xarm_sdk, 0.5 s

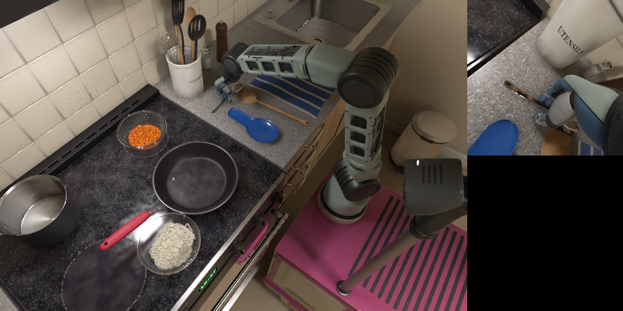R 806 -8 17, -26 -1 -97, 96 -11 -26, 24, tips 12 21 104, 18 57 105, 3 58 105, -10 58 102, -23 60 92. Camera 256 647 857, 35 -45 -82, -79 -61 0
arm.set_servo_cartesian([805.6, -8.2, 17.0, -165.0, 2.0, 84.1])
arm.set_gripper_position(248)
arm.move_thumb(12.3, 21.3, 104.3)
arm.move_index(17.6, 57.3, 105.4)
arm.move_middle(3.4, 57.5, 104.9)
arm.move_ring(-10.5, 58.3, 102.3)
arm.move_little(-23.1, 59.6, 91.8)

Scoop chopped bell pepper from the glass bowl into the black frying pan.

arm.set_servo_cartesian([808.0, -8.5, 16.8, -164.9, 2.0, 85.1])
arm.set_gripper_position(99)
arm.move_thumb(12.4, 28.4, 104.3)
arm.move_index(17.6, 47.6, 105.5)
arm.move_middle(3.4, 50.6, 105.0)
arm.move_ring(-10.5, 48.5, 102.4)
arm.move_little(-23.3, 51.2, 91.9)
